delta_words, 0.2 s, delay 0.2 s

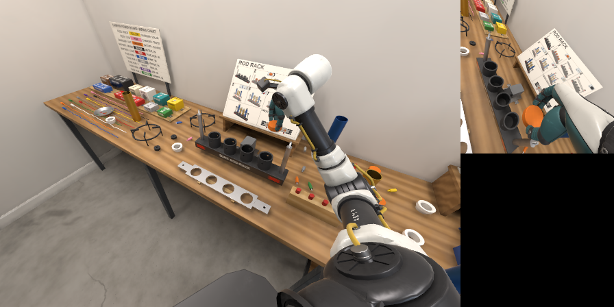R 163 343 517, -1 100 0, -5 0 100, 43, tips 15 17 124, 24 74 125, 6 75 125, -10 43 56, -22 42 51. Base. Head -28 42. Camera 658, 1 69 72, 100 -1 0

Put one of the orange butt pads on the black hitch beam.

R left 15 down 95 away 22 cw 15 close 15t501511498i499495500m500494499r500500500l500500500 B500500500
